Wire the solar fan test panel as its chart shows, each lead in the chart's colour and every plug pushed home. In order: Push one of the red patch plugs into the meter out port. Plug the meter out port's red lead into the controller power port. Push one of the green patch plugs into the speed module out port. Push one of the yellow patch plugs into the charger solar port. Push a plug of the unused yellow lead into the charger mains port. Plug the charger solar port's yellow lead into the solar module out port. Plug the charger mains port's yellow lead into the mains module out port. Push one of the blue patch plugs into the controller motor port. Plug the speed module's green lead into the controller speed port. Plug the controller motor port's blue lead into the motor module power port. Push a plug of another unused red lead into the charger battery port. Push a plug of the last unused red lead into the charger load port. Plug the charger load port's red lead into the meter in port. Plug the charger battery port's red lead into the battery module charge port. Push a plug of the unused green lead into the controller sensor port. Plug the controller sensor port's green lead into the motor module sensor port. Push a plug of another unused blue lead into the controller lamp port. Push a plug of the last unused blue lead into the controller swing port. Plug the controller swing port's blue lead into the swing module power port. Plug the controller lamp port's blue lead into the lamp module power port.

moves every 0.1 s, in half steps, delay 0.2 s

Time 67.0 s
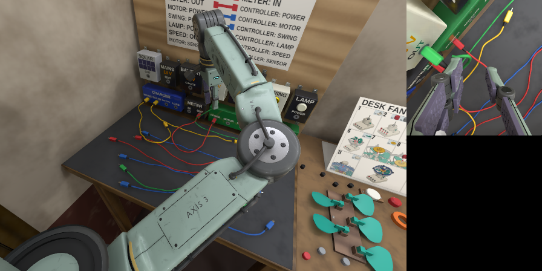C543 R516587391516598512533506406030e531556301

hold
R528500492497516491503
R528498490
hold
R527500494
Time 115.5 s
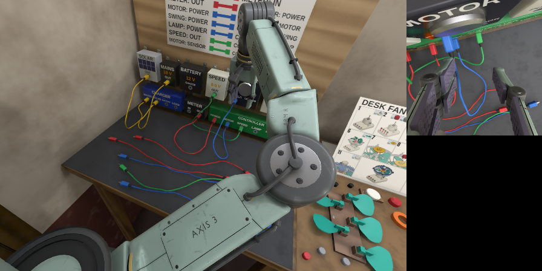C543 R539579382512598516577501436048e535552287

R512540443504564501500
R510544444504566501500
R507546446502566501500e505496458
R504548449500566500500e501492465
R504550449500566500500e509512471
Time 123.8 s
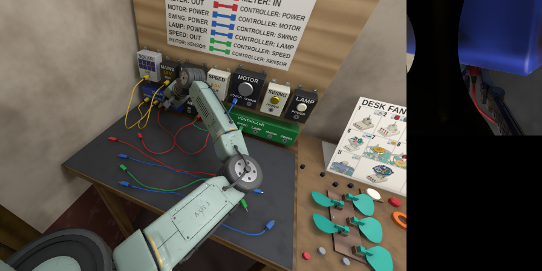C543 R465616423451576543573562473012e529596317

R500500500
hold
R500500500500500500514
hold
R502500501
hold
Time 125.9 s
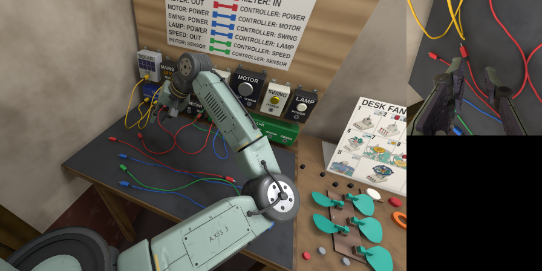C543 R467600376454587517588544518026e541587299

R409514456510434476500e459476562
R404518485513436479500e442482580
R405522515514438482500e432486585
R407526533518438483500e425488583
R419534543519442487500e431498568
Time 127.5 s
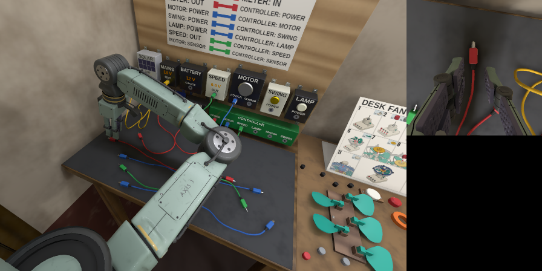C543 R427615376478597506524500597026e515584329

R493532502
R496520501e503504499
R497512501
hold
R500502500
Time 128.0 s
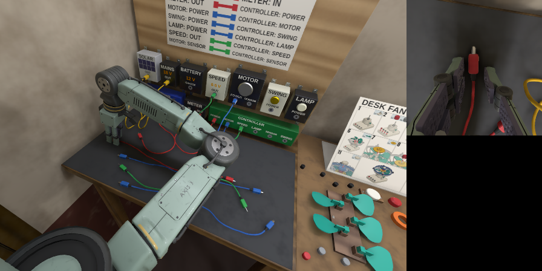C543 R426624376478597506524500597026e515589330

hold
hold
R500502500502500501474
hold
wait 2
R500502500
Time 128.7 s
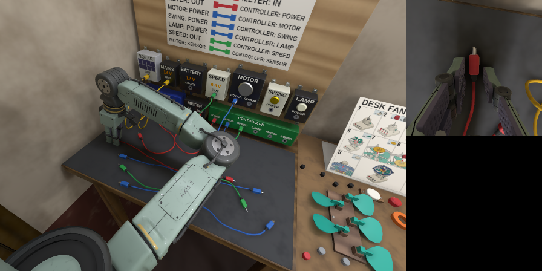C543 R425624376477597506524499597020e515589330

hold
hold
hold
hold
hold
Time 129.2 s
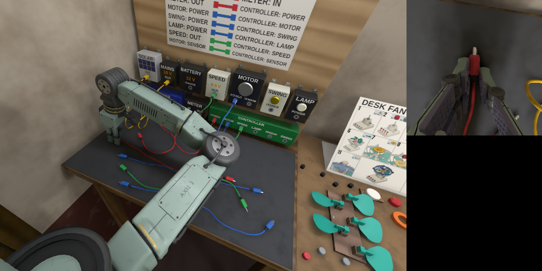C543 R425625376477597506524499597012e515589330

R503484499498506499500
R510464495498514499500
R526444485495532503500
R546438475492550504500e534464467
R567444463492562506500e556468445
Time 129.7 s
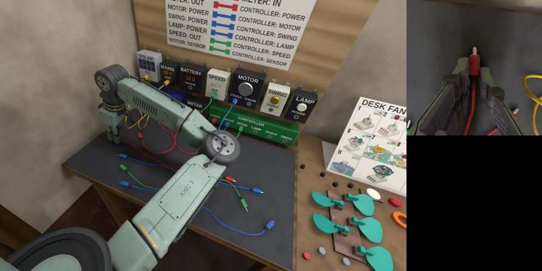C543 R426621375478597507529500596012e516587329

R579458457491566508500e567480429
R592470463491570510500e571488418
R598478477491570510500e563492417
R596484508492570510500e548496430
R587490541494568511500e528494452
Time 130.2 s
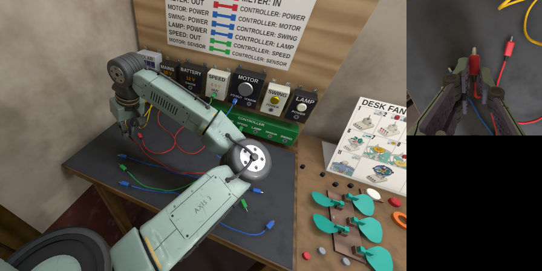C543 R445608366477596513576509565012e531580313

R576496569497568510500e512490477
R565500584499570510500e502490494
R553502595501570511500e493488508
R543504598503568509500e485486520
R526508593504554508500e480492529
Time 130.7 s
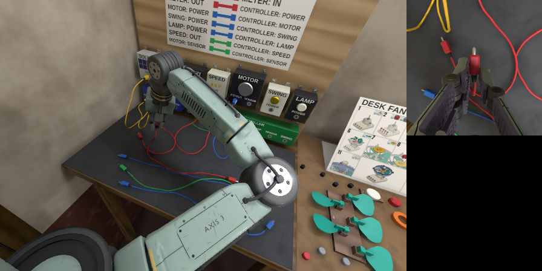C543 R467605378479595523598521505012e538579302

R513512588504538506500e475498538
R502528585504518501500e470510545
R495542585e467520548
R493544565503500499500e472518539
R494534544
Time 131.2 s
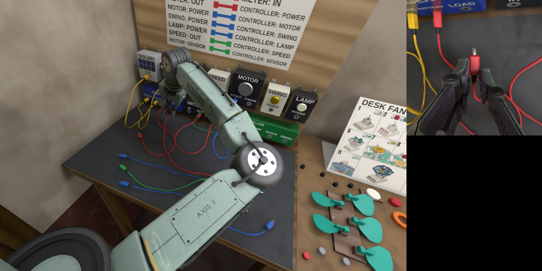C543 R474608403484593532589527463012e532577311

R495518522
R496508507
hold
hold
R502500507497498501500
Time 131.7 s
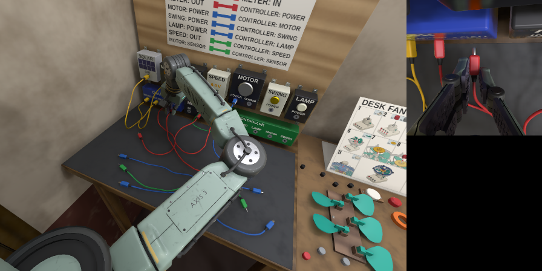C543 R474616414485593533589527463012e527581318

R506500513
R507500517497498501500
R505498516
R506498515
R508500515
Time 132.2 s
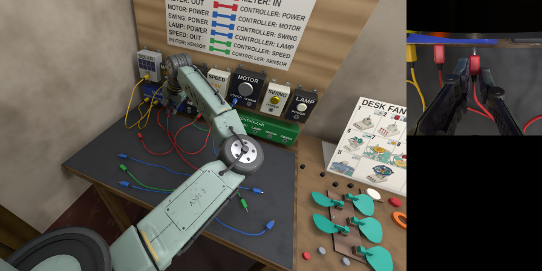C543 R475616416484594531589528464012e526581319

R506502519
R508502520
R506500515
R506502515504502499500
hold
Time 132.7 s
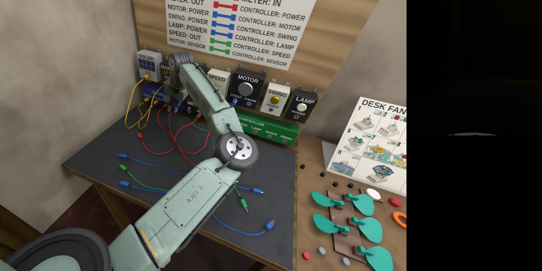C543 R475616418483594530589527464012e523581322

hold
R501502504
R497502497
R497500495
R497500495
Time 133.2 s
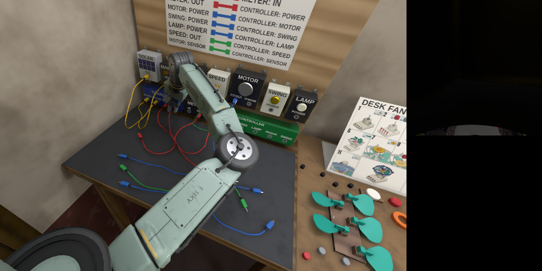C543 R475616418484594531589527464012e524581321

hold
hold
R499500497498500499514
hold
R499498497
R501496498
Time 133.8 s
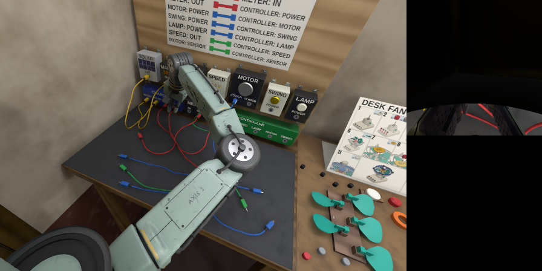C543 R475616418484593532589527464014e525582321

R502482488e505486491
R501468473e513478481
R500454449e523476468
R500450429500502500500e534478454
R501456412498512499500e536472447
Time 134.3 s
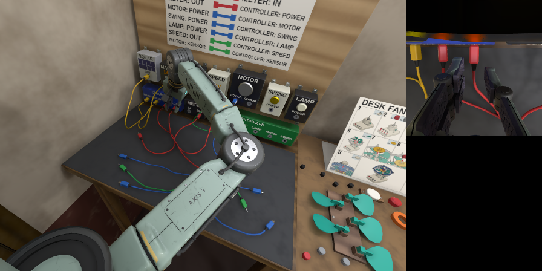C543 R475611414484594532589527464026e526579319

R503468400495526496500e534464442
R510476387494542492500e530454434
R518482373490556491500e526448428
R528490370489560490500e520446427
R538496371488562492500e519452422
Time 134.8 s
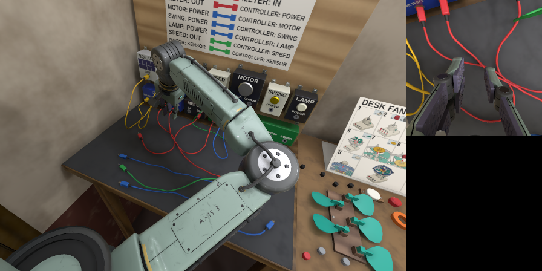C543 R477601387496595532579523443026e535570303

R553502378487562494500e518462420
R566506381485562493500e515468415
R584512399485560495500e515482415
R602516413484562497500e515494416
R614520434484562499500e511498428
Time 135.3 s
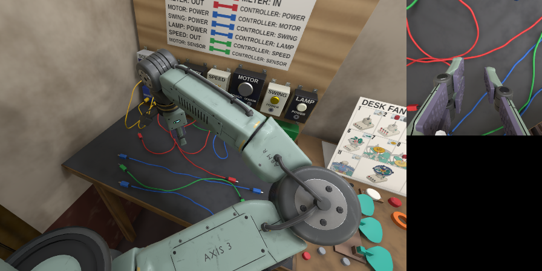C543 R491601354518597518536511407026e541558281

R619526453484562499500e507500441
R609534468485556501500e507508460
R593540478487550502500e507514477
R559542492491536501500e505512497
R530538504494526498500
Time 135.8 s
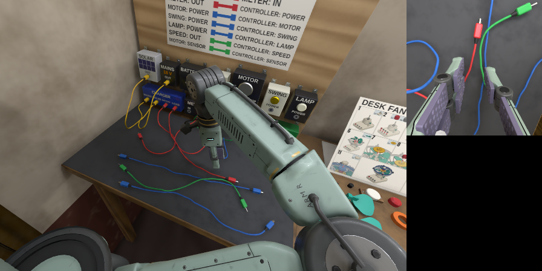C543 R520608340521598493482497402026e544559263

R513524506
R504508501500504500500
R500500500
hold
hold
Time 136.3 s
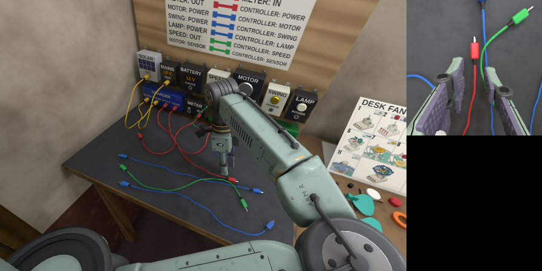C543 R526615340519597486467494406026e545561263

hold
R505510497500498500500
R512522496500496500500
R515526492500496500500
R513526494500496500500
R510528495
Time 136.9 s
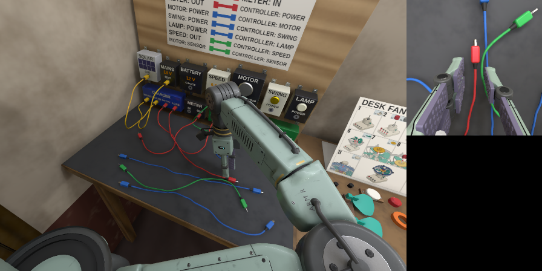C543 R528618339520597487468494405026e545563262

R508528496
R505520497
R503510499
R501504498
hold
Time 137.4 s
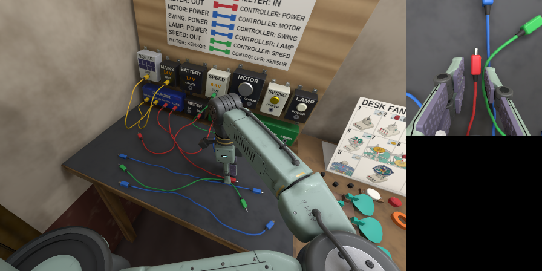C543 R530624338520597487470494405026e547566260

R500502500
hold
R500502500500500500474
hold
hold
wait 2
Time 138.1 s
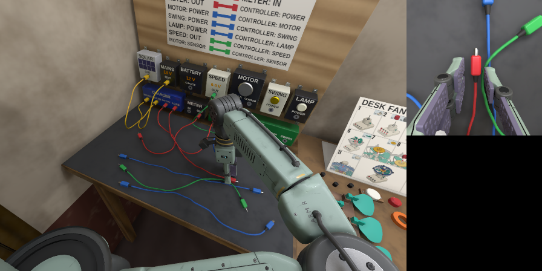C543 R530624338520597488470494405023e547567260

hold
hold
hold
hold
hold
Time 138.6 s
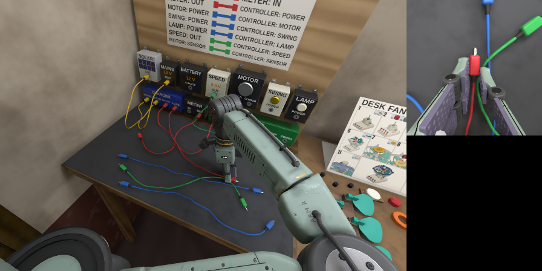C543 R530624338520597487470494405012e547567260

R496482501500496500500
R491462503500490500500e491474501
R474444508500476500500e489470507
R451436514501462498500
R421446523503452499500
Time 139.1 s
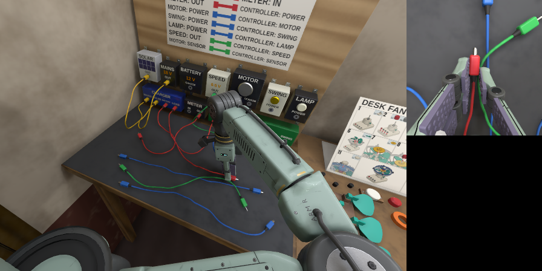C543 R529621338520597488473494404012e546564260

R399458532502444501500
R392470547502440501500e485484571
R392478559502440501500e479484584
R399482576504438501500e476496593
R414486588503438503500e473506594
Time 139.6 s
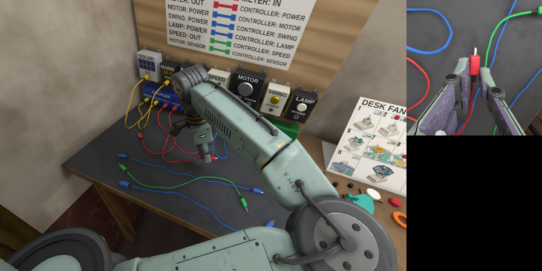C543 R507607346524597500519496402012e543559271

R425490602503438503500e469512595
R439496610504440501500e466518590
R457504618503438503500e469528582
R479512622503440503500e473534569
R504520611504450501500e481536553
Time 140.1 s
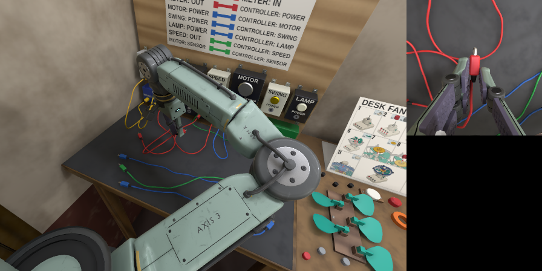C543 R484603370518597514570498429012e535560297

R521526597504462501500e485534539
R529534585504480501500e487532534
R530540575e486530531
R527538559e485520527
R520532540
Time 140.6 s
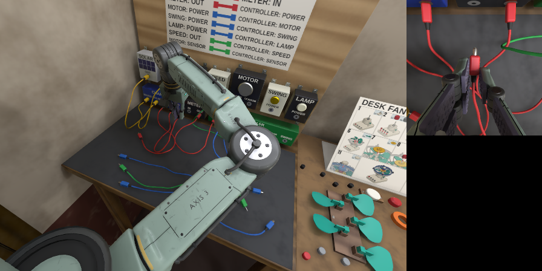C543 R484609398509597521593500462012e528569312

R513518519
hold
hold
hold
hold
